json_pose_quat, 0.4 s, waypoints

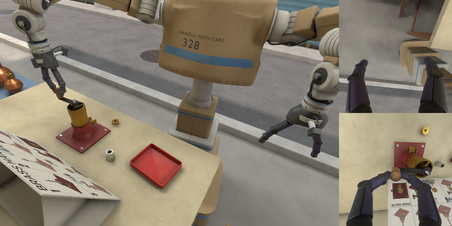R 405 -475 979, 2 10 -99, 20 97 10, 18, tips 0 -17 145, 0 17 146. L 338 329 956, 0 0 -100, 0 -100 0, 126, tips 0 75 146, 0 -74 147. Base. Camera 842 93 1368, -76 -23 -61, -33 94 6
{"right": {"position": [0.405, -0.475, 0.979], "rotation": [0.005, 0.101, 0.994, 0.051], "gripper": 0.018, "thumb": [0.000, -0.017, 0.145], "index": [0.000, 0.017, 0.146]}, "left": {"position": [0.338, 0.329, 0.956], "rotation": [0.000, -1.000, 0.000, 0.001], "gripper": 0.126, "thumb": [0.000, 0.075, 0.146], "index": [0.000, -0.074, 0.147]}, "base": [0.000, 0.000, 0.000]}

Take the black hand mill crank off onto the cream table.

{"right": {"position": [0.405, -0.473, 0.988], "rotation": [0.001, 0.101, 0.995, 0.012], "gripper": 0.004, "thumb": [0.000, -0.008, 0.142], "index": [0.000, 0.004, 0.142]}}
